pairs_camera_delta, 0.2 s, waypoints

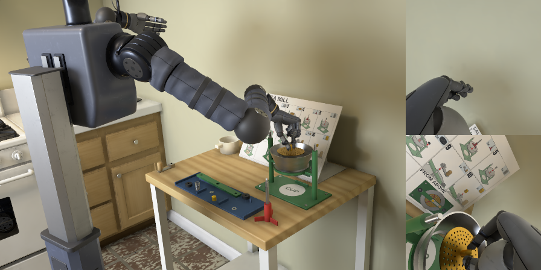R 305 36 1385, 25 97 2, 87 -23 44, 1, tips 15 35 124, 16 57 126, 7 45 63, -10 42 56, -22 41 51. L -158 -440 1555, 99 10 3, 1 17 -98, 96, tips 15 12 123, 21 -106 124, 4 -106 125, -13 -107 122, -28 -104 102. Base. Camera 693, -8 -94 -33

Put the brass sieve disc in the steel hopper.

R: position x=+1 y=+13 z=+4 rotation rx=+0.0 ry=-0.1 rz=-0.2 grip=-1 thumb thumb_x=+1 thumb_y=+10 thumb_z=-2 index index_x=+2 index_y=-10 index_z=-3 middle middle_x=+0 middle_y=+0 middle_z=+0 ring ring_x=+0 ring_y=-1 ring_z=+0 little little_x=+0 little_y=+0 little_z=+1 | L: position x=-1 y=+0 z=+0 thumb thumb_x=+0 thumb_y=+0 thumb_z=+0 | base forward=+0 left=+0 turn_left=+0.0
